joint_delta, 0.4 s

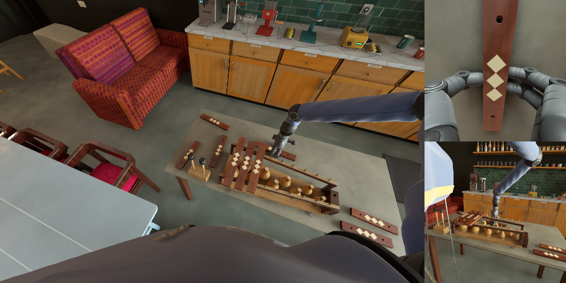R joints 81 45 -124 89 -49 -6 -23, 722 -389 2, 1 0 -100, -92 40 -1, 37, tips 0 -30 158, 15 29 159, -15 29 160. Torso joints 886. Base. Camera 130 -4 931, 57 3 -82, 5 -100 0

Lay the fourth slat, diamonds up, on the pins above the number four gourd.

R545517495543472505519485t500511496i500491497m500491497 T498
